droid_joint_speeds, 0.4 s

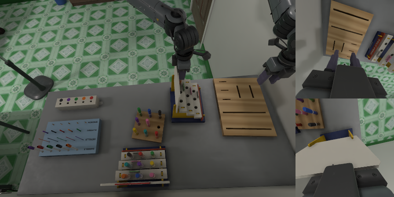R joints -24 19 -45 112 24 -81 117, 179 -95 237, 0 1 -100, -100 6 0, 32. L joints -29 0 -1 114 10 -85 -10, 260 250 253, 0 0 -100, 0 -100 0, 39. Torso joints 754. Base. Camera 617 -210 838, -47 -7 -88, 3 99 -10

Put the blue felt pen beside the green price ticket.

[0.06, 0.10, -0.10, 0.15, 0.07, -0.14, 0.05, 0.66, 0.00, 0.00, 0.00, 0.00, 0.00, 0.00, 0.00, 0.58, 0.000, 0.000, 0.000, 0.000]
